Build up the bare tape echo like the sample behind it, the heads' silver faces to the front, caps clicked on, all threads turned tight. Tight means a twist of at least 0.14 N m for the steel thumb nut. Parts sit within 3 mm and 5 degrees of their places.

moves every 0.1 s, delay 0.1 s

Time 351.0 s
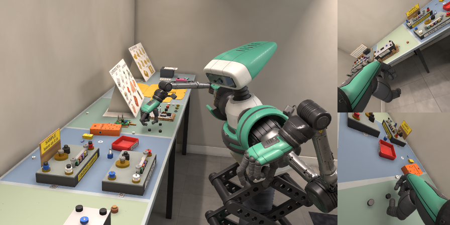C519 R486655652500600499420500440015t517526607i517568607m506543574r490540566l479539560e578611708 L566607436500600500600500501032t515477624i524430626m506430625r490459566l479461560e627626461

R500524500
R500521500
R500513500
hold
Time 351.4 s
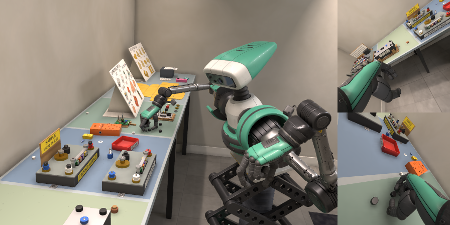C519 R485663652500600499420499440015t517526606i517567607m506543574r490540566l479539560e578611708 L566607436500600500600500501032t515477624i524430626m506430625r490459566l479461560e627626461

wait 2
Rt501503500i500498501
Rt501505500i500496501
hold
Ri500496501
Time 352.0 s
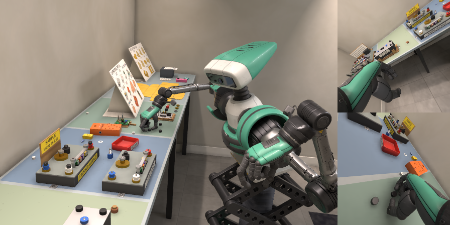C519 R485663652500600499420499440012t517528606i517566607m506543574r490540566l479539560e578611708 L566607436500600500600500501032t515477624i524430626m506430625r490459566l479461560e627626461

R501502501501500500500i500496501
Rt500502501i500496501
Ri501496501
R501503501t500503500i501496500
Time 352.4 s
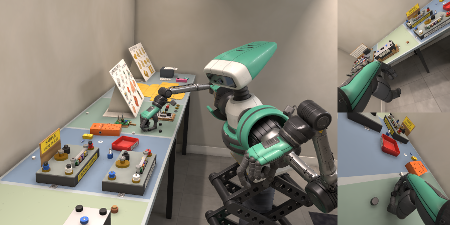C519 R485663652499600500420499440007t518531606i518562607m506543574r490540566l479539560e578611708 L566607436500600500600500501032t515477624i524430626m506430625r490459566l479461560e627626461

Rt500502500i500498501
Rt500501499i500499499r500500499l500501499
Rt500503498i500497498m500500497r500500497l500500498
Rl501500497
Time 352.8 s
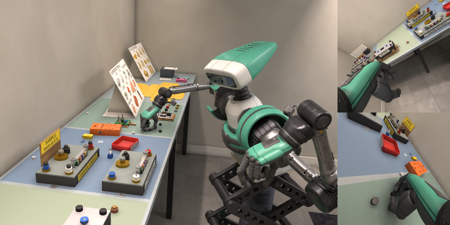C519 R485663652499600500420499440004t517532606i518560607m506543574r490540566l479539560e578611708 L566607436500600500600500501032t515477624i524430626m506430625r490459566l479461560e627626461

R500501501i501496499m500500497r500500497l501500497
R500493500m500500497r500500497
R500483499m500500497r500500497l501500497
R499472495
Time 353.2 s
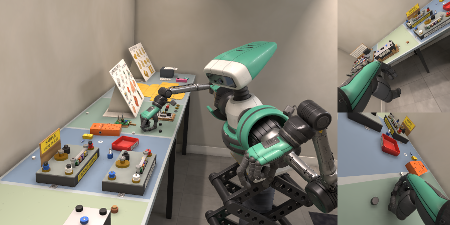C519 R485662652500600500420500440004t517533606i519560607m507543571r490540563l479539556e578611708 L566607436500600500600500501032t515477624i524430626m506430625r490459566l479461560e627626461

R499466489500499500500t501504499i500495499m500500497r500500497l500500498
R497464479500498500500m500500497l500500498
R495464470500498500500
R493467458500498500500m500500497r500501498l500501498
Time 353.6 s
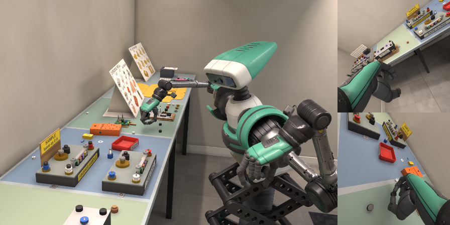C519 R485650648500600500421500439003t518533606i518559608m507544567r490540559l479539554e575610708 L566607436500600500600500501032t515477624i524430626m506430625r490459566l479461560e627626461

R491472449500497500500
R490479440500497500500
R489485435499497500500m500501498r499501499l500501499
R490491431499496500500e441485474
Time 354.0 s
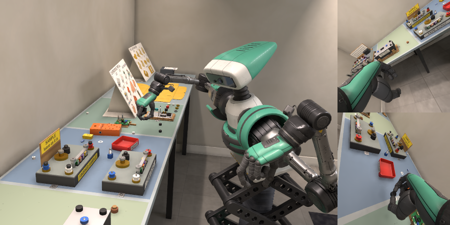C519 R481639629500600500423500436003t518533606i518559608m507544564r491540558l479540552e557607705 L566607436500600500600500501032t515477624i524430626m506430625r490459566l479461560e627626461

R489495430500496500500
R489496430500496501500m500501500r500501499l500501499
R489499430499496500500
R489500430499496500500e454488452
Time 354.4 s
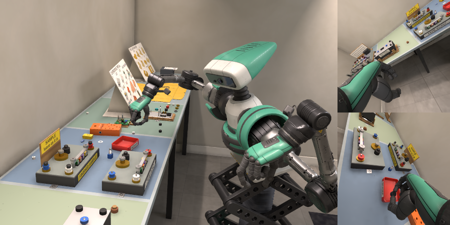C519 R476636601500600500426501432004t518533606i518559608m507545563r490541557l478541551e533601693 L566607436500600500600500501032t515477624i524430626m506430625r490459566l479461560e627626461

R489500430500496501500r500502499e458488446
R488499429500496501500e464489444
R488500429499496501500e469493440
R488500430499496501500e475495438
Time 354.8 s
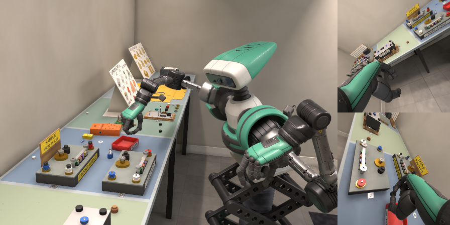C519 R472636573501600500430501428004t518533606i518559608m507545563r490543556l478542550e515597672 L565607436500600500600500501032t515477624i524430626m506430625r490459566l479461560e627626461

R489500430499496501500e481497436
R488499430499496501500e487497434
R488500431499497501500
R488502433500497501500
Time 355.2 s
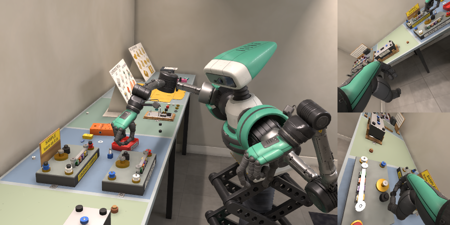C519 R467636545501600500435500424004t518533606i518559608m507545563r490543556l478542550e506595646 L565606436500600500600500501032t515477624i524430626m506430625r490459566l479461560e627626461

R489502436
R490505445499498501500
R491507456
R493511472499499501500
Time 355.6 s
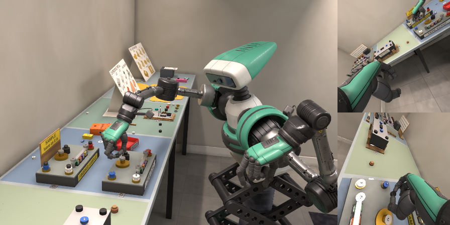C519 R463637519501600500437501422004t518533606i518559608m507545563r490543556l478542550e507597618 L565607436500600500600500501032t515477624i524430626m506430625r490459566l479461560e627626461

R495512484
R496510494
R498506498t500502499i501497498r500500501l500500501
Rt500501499i501498498m500499502r500499502l501499502
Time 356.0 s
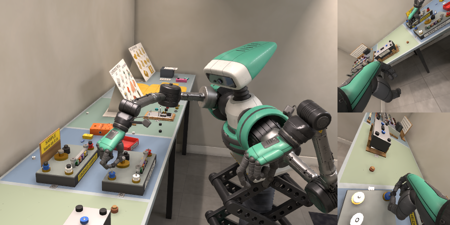C519 R461641511501600500438500422004t518533606i518559608m507545563r490543556l478542550e509600608 L565607436500600500600500501032t515477624i524430626m506430625r490459566l479461560e627626461

Rm500499503r500499503l501499503
R499500501t500501500m500499504r500499503
Ri500497499l500500502
hold
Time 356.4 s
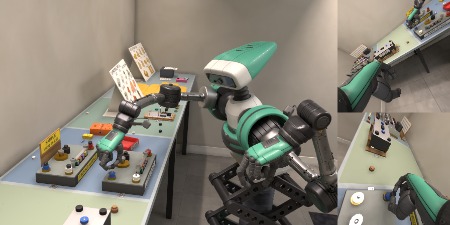C519 R461642511500600500438500422004t518533606i519560607m507544566r490542559l479541553e509600608 L566607436500600500600500501032t515477624i524430626m506430625r490459566l479461560e627626461

hold
hold
hold
hold
R500501500501500502500
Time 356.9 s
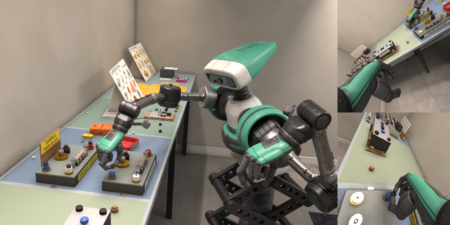C519 R460642511500600500438500422004t518532607i518559607m507544567r490542560l478541554e509601608 L566607436500600500600500501032t515477624i524430626m506430625r490459566l479461560e627626461

R500502500503500503500
R500502499504500503500
R499502499503500503500e503495494
R500503499
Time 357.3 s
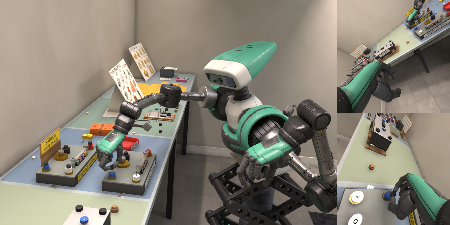C519 R460643511497600503438501422004t518532607i518559607m507544567r490542560l478541554e510600607 L566607436500600500600500501032t515477624i524430626m506430625r490459566l479461560e627626461

R500503500
R500504501
R500504501
R500504501
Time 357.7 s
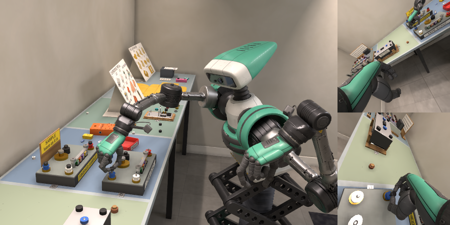C519 R460644511496600504438500422004t518532607i518559607m507544567r490542560l478541554e510599606 L565607436500600500600500501032t515477624i524430626m506430625r490459566l479461560e627626461

R500504500
R500502500
hold
hold
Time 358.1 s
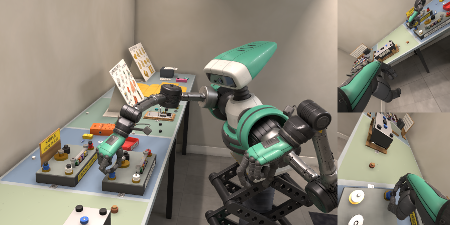C519 R460646511496600504438501422004t518532607i518559607m507544567r490542560l478541554e510600606 L566607436500600500600500501032t515477624i524430626m506430625r490459566l479461560e627626461

hold
hold
R500501500i500498499m500500501r500499501
R500502500t500501500i500499500r500500501
Rt500499500i500501500m500500499r500501500
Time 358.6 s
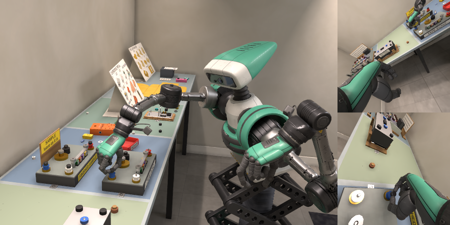C519 R460646511496600504438500422004t518532607i518559607m507544567r490542560l478541554e510600606 L566607436500600500600500501032t515477624i524430626m506430625r490459566l479461560e627626461

R500499500t500498500m500500499r500501499
R500495500t500498500i500502500
R500491499t500497500i500503500
R498490497498500498500t500494501i499506500m500500502r500499501l500500501
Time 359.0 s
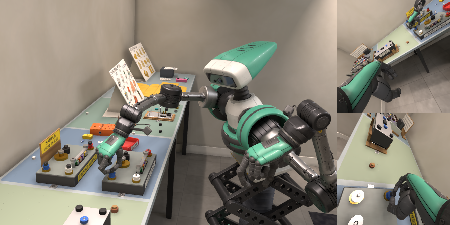C519 R460645511496600504438500422007t518530607i518561608m507544567r490542559l478541554e510600606 L565607436500600500600500501032t515477624i524430626m506430625r490459566l479461560e627626461

R496492495495500496500t499496500i499506500m500500504r500500502l500500502
R493496492m500500506r500500502
R494499491498500498500r500500502
R497502492t500500499i500501500m500500503r500500502l500500502
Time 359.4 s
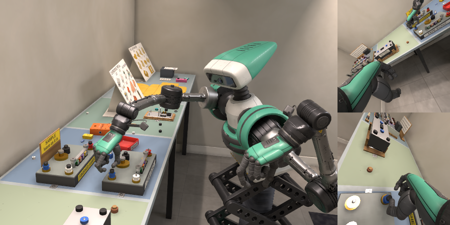C519 R458642508499600499438499422015t517526607i517567608m507544571r490542561l478541556e511601604 L565607436500600500600500501032t515477624i524430626m506430625r490459566l479461560e627626461

R499504497m500500502
R500507500r500500502
R500508501
R500510500l500499501
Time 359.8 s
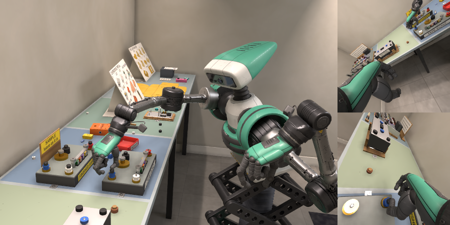C519 R457644507500600499438499422015t517526605i517568608m507544574r490542564l478541558e512602601 L566607436500600500600500501032t515477624i524430626m506430625r490459566l479461560e627626461

R499513500r500499501
R499514499
R499515499t501498504l501500501
Rr500499501l501499501
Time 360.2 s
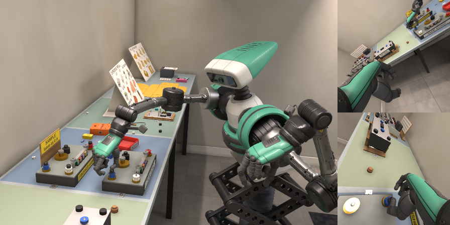C519 R458645507500600499438499422013t517528603i517568608m507544574r490541565l478540559e512603601 L566606437500600500600500501032t515477624i524430626m506430625r490459566l479461560e627626461

Rt501497506
Rt501496506
Rt501495507
R498514498
Rt502494508
hold
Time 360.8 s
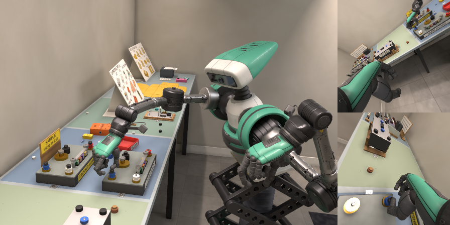C519 R458645507500600499438499422013t516528603i517568608m507544574r490540566l479539560e512603601 L566606437500600500600500501032t515477624i524430626m506430625r490459566l479461560e627626461

R498512498t502493508
R498509498
R499504499t502493508
R499499499t502493507
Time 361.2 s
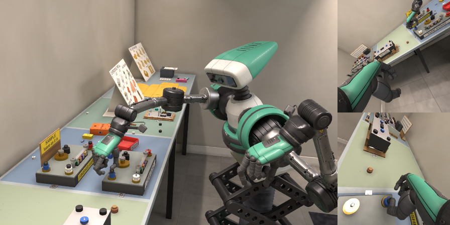C519 R458644507500600499438500422014t517527606i517568608m507544574r490540566l479539560e513603600 L566607436500600500600500501032t515477624i524430626m506430625r490459566l479461560e627626461

R500493501
R501488505t501492504
R503485513e491490520
R506485521499499501500t499502497e487487532
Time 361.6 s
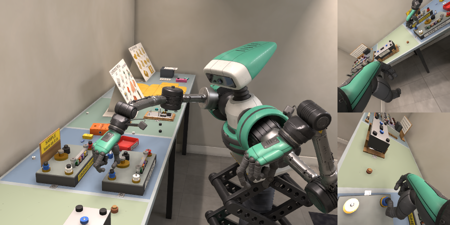C519 R458641508500600500438500422020t518520612i517568608m507544574r490540566l479539560e512601601 L565607436500600500600500501032t515477624i524430626m506430625r490459566l479461560e627626461

R509490532t499505495
R511494542500498499500t499506495
R513497552500498499500
R516499559500497499500
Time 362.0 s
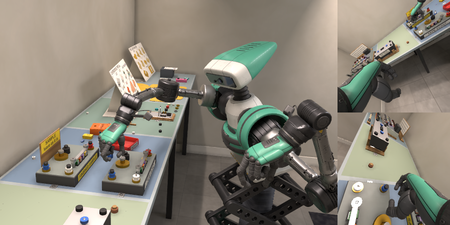C519 R462637521499600499439499420016t517525607i517568608m507544574r490540566l479539560e507597618 L566607436500600500600500501032t515477624i524430626m506430625r490459566l479461560e627626461

R518500565500497499500e497498571
R519500568501496499500
R519500569501496499500
R519500569501496499500
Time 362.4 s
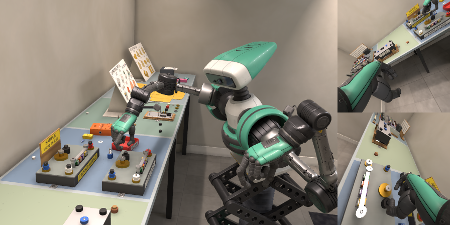C519 R469637547499600499443498418015t517526607i517568608m507544574r490540566l479539559e506597646 L566607436500600500600500501032t515477624i524430626m506430625r490459566l479461560e627626461

R519500569501496499500e523506565
R519500569501496499500e530505564
R519500569501495499500e536506561
R519501570501495499500
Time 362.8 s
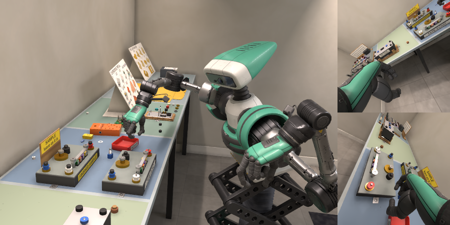C519 R477637574499600499447498415015t517526607i517568608m507544574r490540566l479539559e515599672 L566607436500600500600500501032t515477624i524430626m506430625r490459566l479461560e627626461

R518500569501496499500
R518500570501496499500
R518500570501496499500
R519500570501496499500
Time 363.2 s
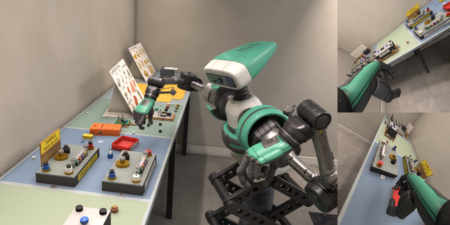C519 R485637601499600499452499412015t517526607i517568608m507544574r490540566l479539559e534604694 L565607436500600500600500501032t515477624i524430626m506430625r490459566l479461560e627626461

R519502569501496499500
R518503568500496499500
R517508566500496499500
R516513562501496499500e555509511
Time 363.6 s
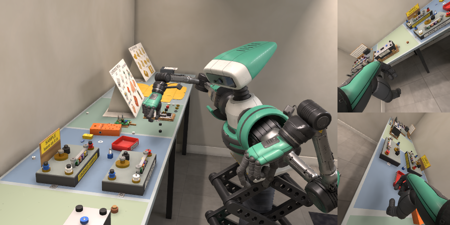C519 R493638627500600499456499410015t517526607i517568608m507544574r490540566l479539559e559607706 L566607436500600500600500501032t515477624i524430626m506430625r490459566l479461560e627626461

R514521553501497499500e545509505
R510527541e535509502
R507528528501499500500e524504500
R504526516501499500500
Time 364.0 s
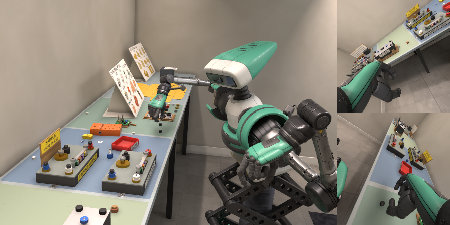C519 R499647647500600499459499409015t517526607i517568608m507544574r490540566l479539559e579610708 L566606436500600500600500501032t515477624i524430626m506430625r490459566l479461560e627626461

R502519507
R500512503
R500506501
hold
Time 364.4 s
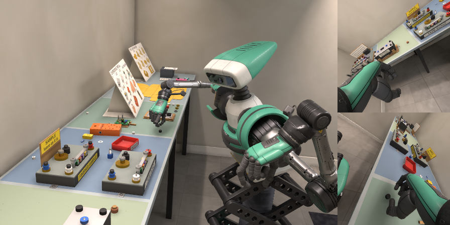C519 R500654650500600500460500408015t517526607i517568608m507544574r490540566l479539559e583611708 L565607436500600500600500501032t515477624i524430626m506430625r490459566l479461560e627626461

hold
hold
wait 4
R500506500
R499512500
